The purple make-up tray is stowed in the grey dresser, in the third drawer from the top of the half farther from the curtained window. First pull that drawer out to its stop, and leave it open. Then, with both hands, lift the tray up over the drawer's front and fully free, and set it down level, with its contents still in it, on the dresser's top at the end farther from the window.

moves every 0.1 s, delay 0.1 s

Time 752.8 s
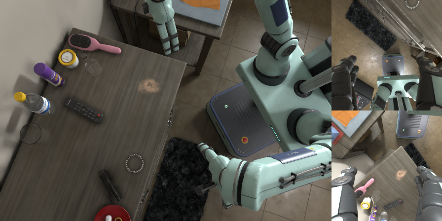C579 R493697361500600500545500411152t500408677i515590678m485590678e570664386 L536695240500600500455500589152t500592677i515409678m485409678e611672256

hold
R503503500t500504500i500497500m500497500 L500505501t500496500i500504500m500504500
R507508499t500507500i500493500m500493500 L500513505500501501500t500493500i500508500m500508500
R510511497500501500500t500510500i500490500m500490500 L500519508501501502500t500490500i500510500m500510500
R512513497499502501500t500510500i500489500m500489500 L499522511501502504500t500489500i500510500m500510500e527485489
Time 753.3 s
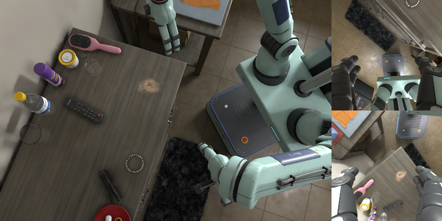C579 R495700361500600500544500410145t500415677i515583679m485583679e573663388 L536700242499600500456499590145t500585677i515417678m485417678e616668255

R513514497499503501500t500509500i500490500m500490500 L498525511501503505500t500490500i500510500m500510500
R515515497499503501500t500508500i500489500m500489500 L499526512502503506500t500492500i500511500m500511500
R516517496499504501500t500506499i500490499m500490499 L500529513502503507500t500494500i500511500m500511500
R517519496498505501500t500506499i500490499m500490499 L499533514502504509500t500495500i500511500m500511500
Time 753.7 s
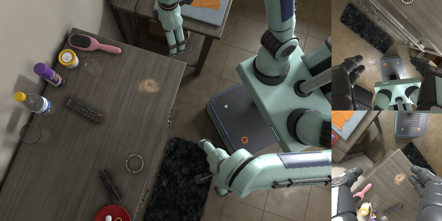C579 R501707360499600499540500408121t500426677i515570678m485570678e581660393 L536712246492600502460495592121t500574677i515430678m485430678e627663250

R519520496498505501500t500506500i500490500m500490500 L499535516503505510500t500494500i500511500m500511500
R520521496498505501500t500507500i500489500m500489500 L500537517503506511500t500493500i500511500m500511500
R520522496498506501500t500508500i500488500m500488500 L500539517503506511500t500492500i500511500m500511500
R521523496498507501500t500509500i500488500m500488500 L499540517503506512500t500492500i500511500m500511500
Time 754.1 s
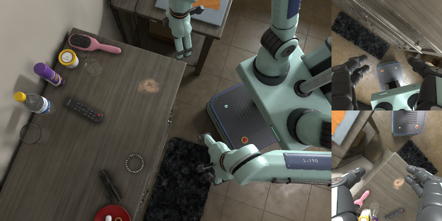C579 R509716358497600497532498405101t500434677i515557678m485557678e591658398 L535728254479597507469486594101t500566677i515443678m485443678e638660247

R521524496498507502500t500509500i500488500m500488500 L499541517502507513500t500491500i500512500m500512500
R521524495497507502500t500509500i500488500m500488500 L500541517502507514500t500491500i500512500m500512500
R520524494497507501500t500509500i500488500m500488500 L500541517502507514500t500491500i500512500m500512500
R518524494497507501500t500509500i500495500m500495500 L500540516501507514500t500491500i500505500m500505500
